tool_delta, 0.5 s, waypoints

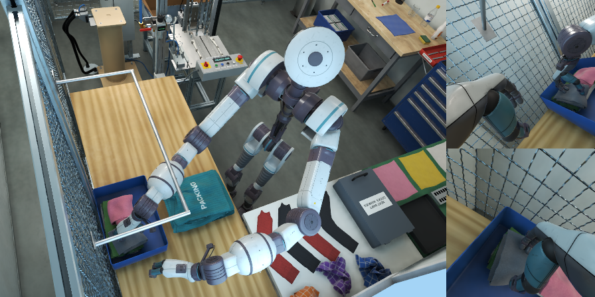R -147 1583 497, 16 98 6, -91 17 -37, 70, tips 22 12 153, 30 103 154, 5 102 154. L 21 1398 288, -34 94 0, 94 34 1, 51, tips 21 -23 153, 30 -94 154, 6 -93 154. Base. Camera 1669, 16 82 55, 98 -19 0

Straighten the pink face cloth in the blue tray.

R500498490496500500501t500500500i499500500m500501500 L500500500500500500501t500501500i500500500 B500500500
